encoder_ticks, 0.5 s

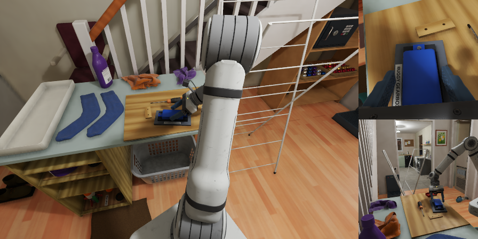R joints 43 24 116 56 66 44, 489 -174 52, 42 64 -64, 83 -56 -1, 67. Torso joints 323. Camera -8 106 567, 60 -38 -70, -53 -85 0
2542,2318,3373,2684,2803,2553,67,323

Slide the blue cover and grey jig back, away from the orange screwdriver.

2547,2296,3362,2670,2824,2580,67,323
